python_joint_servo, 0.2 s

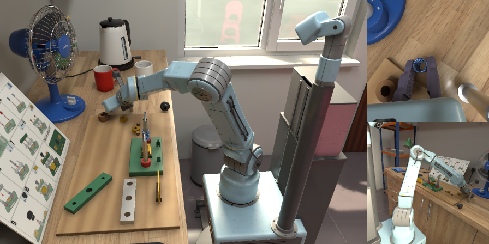R joints 133 -27 99 119 46 12 157, 529 -214 36, 54 -56 -63, -72 -69 1, 21. Torso joints 327. Base. Camera 358 889 664, -8 -84 -54, -100 8 1
arm.servo_j([2.330, -0.476, 1.720, 2.075, 0.805, 0.205, 2.734])
arm.gripper.move(0.021)
torso.move(0.327)
base.move(0.000, 0.000, 0.000)

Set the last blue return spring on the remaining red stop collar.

arm.servo_j([2.173, -0.407, 1.576, 2.069, 0.782, 0.284, 2.602])
arm.gripper.move(0.015)
